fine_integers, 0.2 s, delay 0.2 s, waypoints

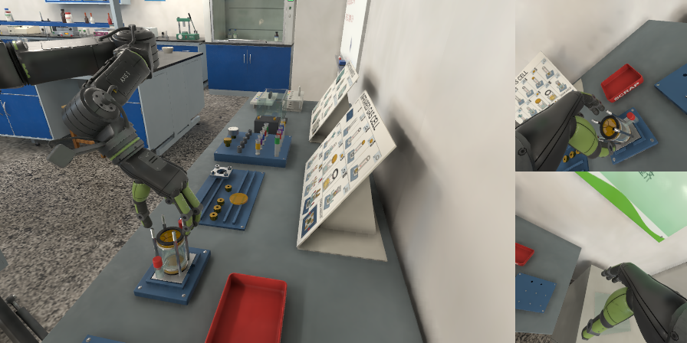R 502 -148 423, 0 0 -100, 100 0 0, 96, tips 15 -12 123, 21 106 124, 4 106 125, -13 107 122, -28 104 102. L 458 258 126, 1 1 -100, -96 -28 -1, 62, tips 15 -8 125, 24 -85 125, 6 -85 125, -10 -40 67, -21 -39 60. Base. Camera 787 -55 467, -38 79 -48, 90 44 1
50158,-14797,42318,-22200,-22196,34,9600,1494,-1203,12307,2111,10564,12424,395,10633,12532,-1255,10668,12163,-2815,10436,10223,45838,25765,12579,-24996,18836,-39,6207,1523,-809,12464,2392,-8510,12537,650,-8521,12543,-988,-4038,6653,-2147,-3914,5980,0,0,0

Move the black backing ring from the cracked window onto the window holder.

50142,-14771,42331,-22204,-22199,17,9600,1492,-1200,12307,2112,10562,12425,393,10631,12533,-1256,10666,12164,-2815,10434,10224,45824,25764,12269,-24918,18869,-1,6256,1534,-785,12464,2390,-8600,12536,648,-8612,12544,-991,-4047,6680,-2109,-3844,5932,22,1,-10
